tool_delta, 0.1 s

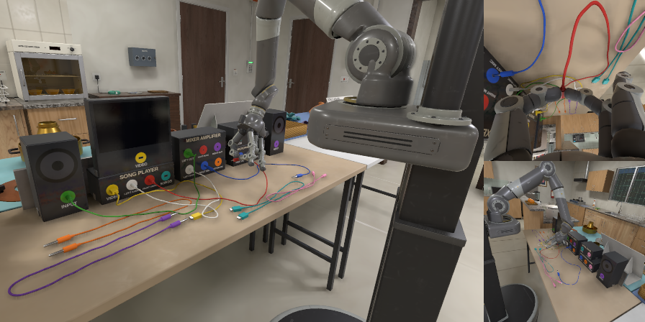R 1 321 966, -32 87 -38, 66 -8 -75, 4, tips 0 -17 158, 30 101 174, 0 10 160, -30 98 175. Base. Camera 437, 1 32 95, 100 -4 0

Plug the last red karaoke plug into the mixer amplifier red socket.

R492496498509499515496t500519487i500508495m500470478r500501499 B500500500
